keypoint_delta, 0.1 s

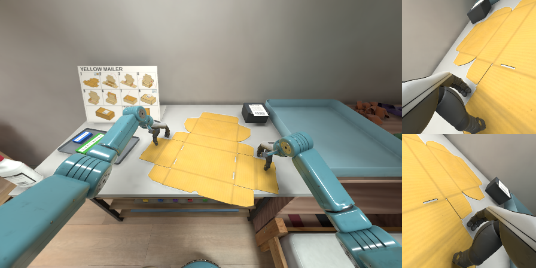R 289 512 381, 0 100 -10, 4 10 99, 66, tips 15 7 124, 21 87 125, 4 87 125. L -214 512 525, -5 100 -9, -50 -10 -86, 65, tips 15 -6 124, 21 -87 126, 4 -87 125. Base. Head 0 42. Camera 1429, 0 67 74, 100 0 0

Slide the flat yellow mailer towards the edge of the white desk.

R500500497501499493499501502t500500500i500500500m500500500 L498500491499499493501501502t500500500i500500500m500499501 E501500
